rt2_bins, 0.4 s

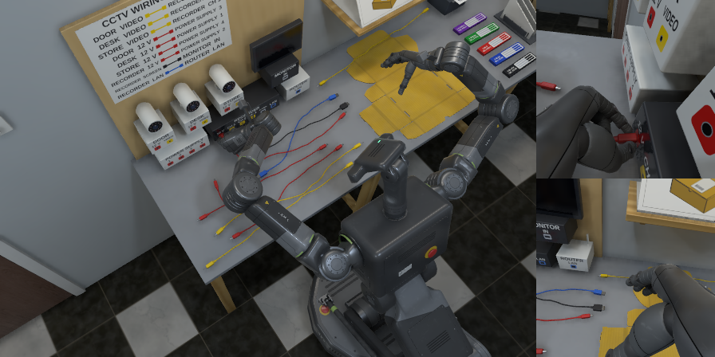R 465 -296 1057, 12 46 -88, 97 -24 0, 96, tips 15 -12 123, 21 106 124, 4 106 125, -13 107 122, -28 104 102. L 714 231 844, 70 4 -71, 18 -98 12, 2, tips 11 -36 123, 16 -61 126, 7 -46 63, -10 -43 56, -22 -42 51. Base. Camera -134 548 2246, 39 -23 -89, -55 -83 -3

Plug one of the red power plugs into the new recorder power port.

0 128 128 128 128 128 128 0 128 128 128 128 128 128 128 128 128 128 128 128 128 128 128 128 128 128 128 128 128 214 130 137 128 128 122 128 128 129 132 128 130 133 128 129 131 128 128 128
